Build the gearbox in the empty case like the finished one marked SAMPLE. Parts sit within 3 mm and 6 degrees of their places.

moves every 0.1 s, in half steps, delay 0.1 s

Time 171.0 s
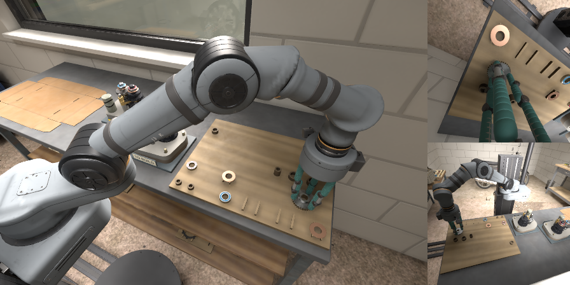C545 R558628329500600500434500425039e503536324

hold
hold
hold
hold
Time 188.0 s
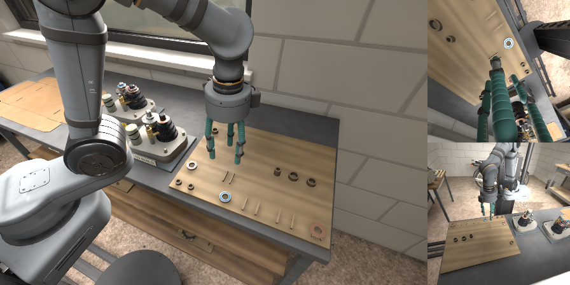C545 R507605349499600500470500405064e456503334

R583524433499504497500
R583524433499506497500
R583524433499506497500
R583524433499506497500
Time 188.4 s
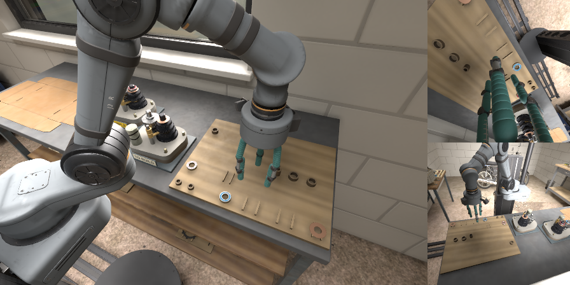C545 R526610334499600500466500406064e473509328

R583526433499506497500
R584524436501506498500
R584524436501506498500
R582524435499506497500
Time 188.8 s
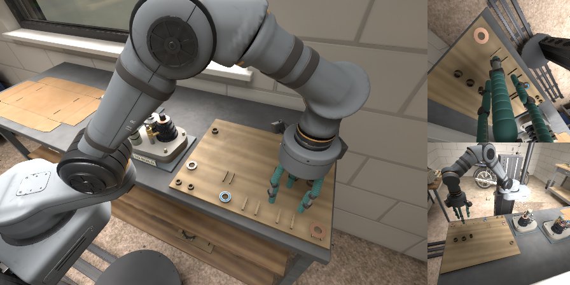C545 R544615320499600500462500408064e489518319

R578524439499506497500
R560524454
R540524472
R520518489
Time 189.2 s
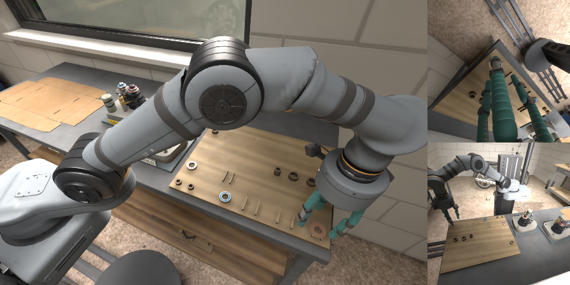C545 R558621307499600500459500409064e501531310

R508512498499500497500
R502508501
hold
hold
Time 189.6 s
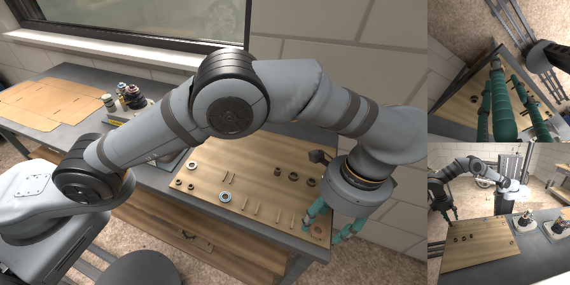C545 R560624307500600500459500409064e504535309

R502500501
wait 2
R500514500500500500488
R501526498
R502526501
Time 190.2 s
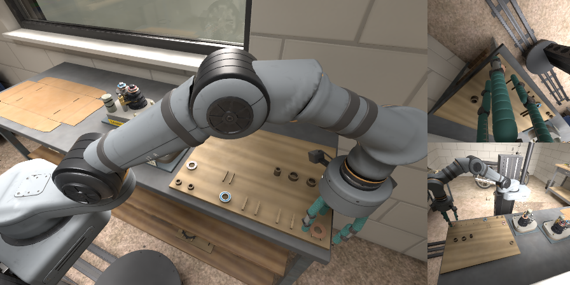C545 R560625307500600500459500409063e504535309

R502518501
R500514500
R500510500
hold
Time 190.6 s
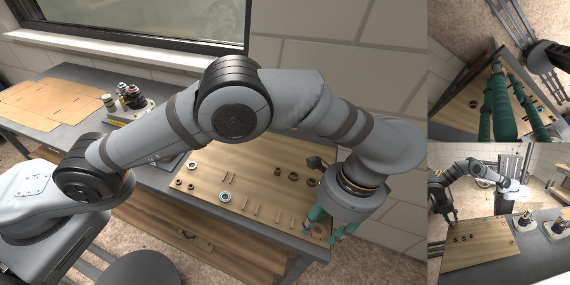C545 R560629307500600500459500409052e505537309

hold
R500500500500502500477
hold
R500500500500500500500
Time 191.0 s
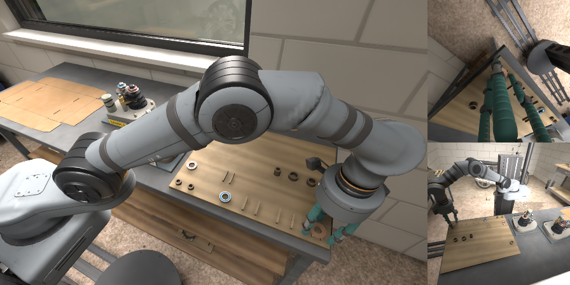C545 R560630307500600500458500409052e505537309

hold
hold
hold
hold
